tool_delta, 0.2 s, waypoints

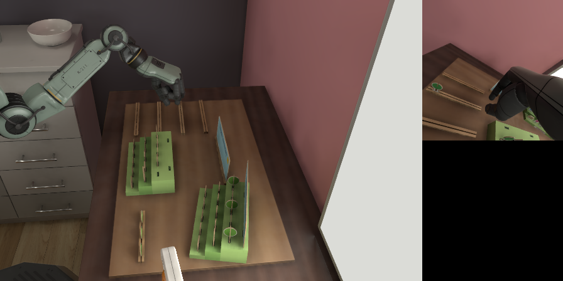R -106 662 1020, 13 99 1, 99 -13 -7, 3, tips 19 40 149, 21 72 151, 8 53 89, -13 48 80. Base. Camera 797, 2 63 78, 100 -3 0

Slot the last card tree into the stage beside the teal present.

R598503505500501498499t500500500i500500500m500500499r500500500 B500500500
